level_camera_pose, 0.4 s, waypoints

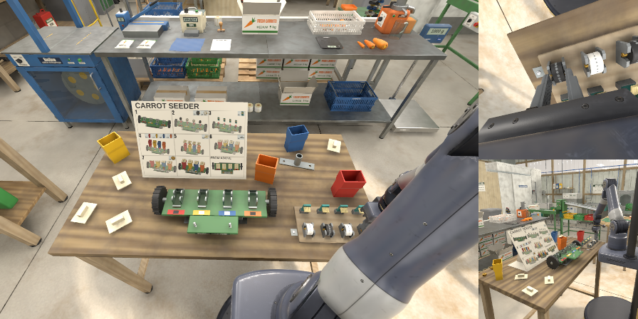R 416 660 280, -1 100 0, -100 -1 2, 26. Base. Camera 716, 0 76 65, 100 0 0
R604665320499600500400499502026 B500500500

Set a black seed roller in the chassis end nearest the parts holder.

R604665320500600500400500502000
